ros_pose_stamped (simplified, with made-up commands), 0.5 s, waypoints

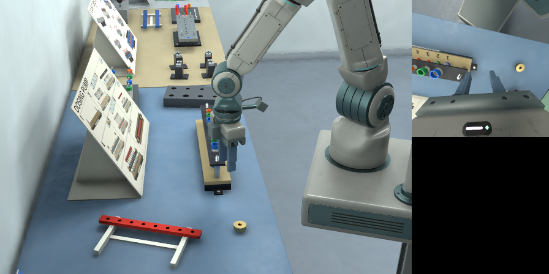R 370 144 108, 0 -1 -100, -61 79 -1, 42. Base. Camera 64 1327 844, 26 -84 -48, -96 -29 -1
pose: {position: {x: 0.3699, y: 0.1441, z: 0.1077}, orientation: {x: 0.324, y: -0.946, z: 0.006, w: 0.001}}
gripper: {position: 0.0419}
base: {forward: 0.0000, left: 0.0000, turn_left: 0.000}

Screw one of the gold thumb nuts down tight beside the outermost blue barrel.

pose: {position: {x: 0.3168, y: 0.2473, z: 0.0747}, orientation: {x: 0.743, y: -0.669, z: 0.002, w: -0.001}}
